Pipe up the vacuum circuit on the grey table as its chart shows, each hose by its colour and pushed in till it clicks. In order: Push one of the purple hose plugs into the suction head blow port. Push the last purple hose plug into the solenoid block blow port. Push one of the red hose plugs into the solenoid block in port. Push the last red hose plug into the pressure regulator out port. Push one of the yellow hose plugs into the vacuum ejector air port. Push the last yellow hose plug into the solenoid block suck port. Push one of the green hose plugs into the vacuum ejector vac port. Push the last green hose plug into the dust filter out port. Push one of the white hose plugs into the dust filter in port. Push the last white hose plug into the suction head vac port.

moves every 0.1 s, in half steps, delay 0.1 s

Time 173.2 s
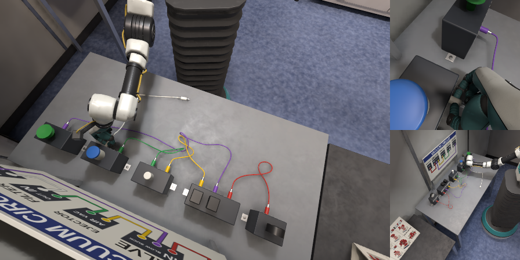C569 R414668303519589458412534533002t517534606i518558609m506545562r490543555l478543550e451613393

R501496502t500493500i499507499m500499505r500498504l501498503
R500492504m500498507r500499504l501497506
R501480513t501499500i500503500m500498507r500499505l501498506
R505466526500498500500m500500506r500499502l500499504
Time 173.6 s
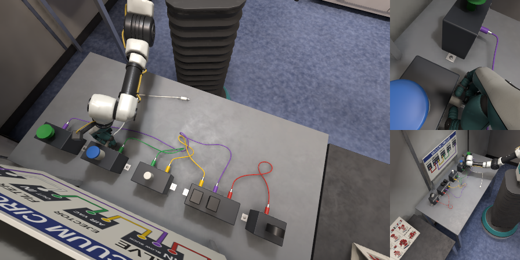C569 R413668303519589458412534533012t517527606i517565608m506544567r490542559l478540553e451613393

R515450542499490503500m500500505r500497504l500499504
R528446558500478504500r500498503
R537460572502458506500r500500504
R535480577503442508500r500500502
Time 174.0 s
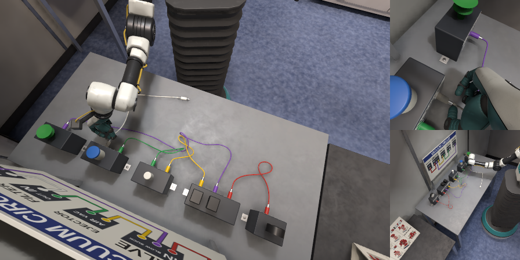C569 R416660310520589459410533527011t518528606i518565608m506543574r490540563l478539559e450619401

R532496584502430506500r500500502
R532498586499426503500
R535496592500426500500
R538496597499428498500
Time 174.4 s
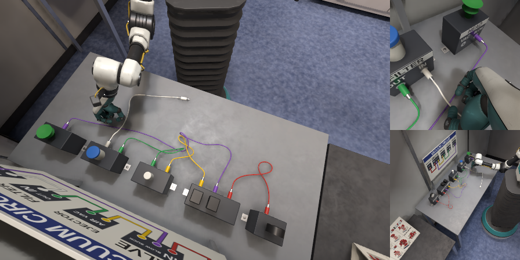C569 R422658326532590471405529487011t518529606i518565608m506543574r490540566l478539559e445629421

R540496603499428498500
R542498606499428498500
R545498614498428501500
R548500619495428503500
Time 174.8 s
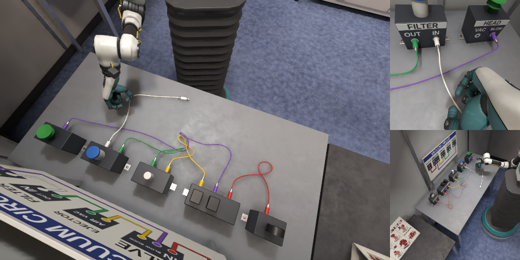C569 R429658346542590488422529444011t518529606i518565608m506543574r490540566l478539559e431629444

R550502622488430508500
R549506621479434511500
R546510608473442513500
R541512593472450511500
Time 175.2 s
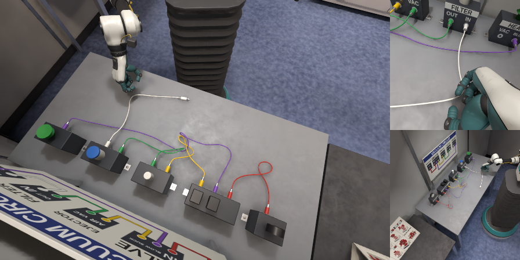C569 R438659370538592501454519413011t518529606i518565608m506543574r490540566l478539559e415616471

R533510569475462506500
R523508547481474503500
R512504523489486502500
hold
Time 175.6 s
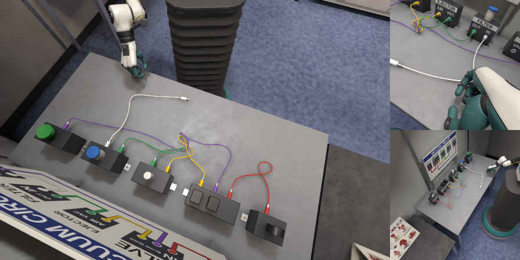C569 R443661385534594495480502402011t518529606i518565608m506543574r490540566l478539559e409602488

hold
hold
hold
R503500498
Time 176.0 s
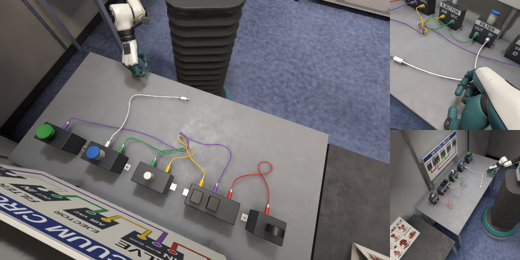C569 R444661386533594494482500402011t518529606i518565608m506543574r490540566l478539559e409600489

R504502495
R503502493
hold
hold
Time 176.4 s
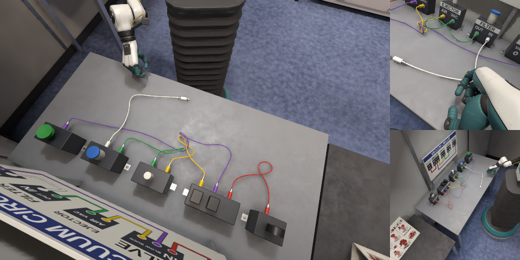C569 R444662386533594494482500402011t518529606i518565608m506543574r490540566l478539559e410601489

hold
B501502500
B507509500
B516520500
B525532500
